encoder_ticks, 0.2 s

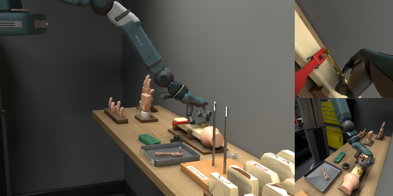R joints 5 95 52 -16 -28, 764 -62 68, 22 -30 -93, 95 30 12, 5, tips 18 31 107, 18 58 108, 7 45 63. Torso joints 935. Camera 500 -1537 458, 3 98 -19, 100 -4 0
2103,3132,2641,1870,1727,5,18,31,107,18,58,108,7,45,63,935

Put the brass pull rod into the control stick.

2103,3099,2689,1848,1731,14,18,27,106,17,65,107,7,43,70,935
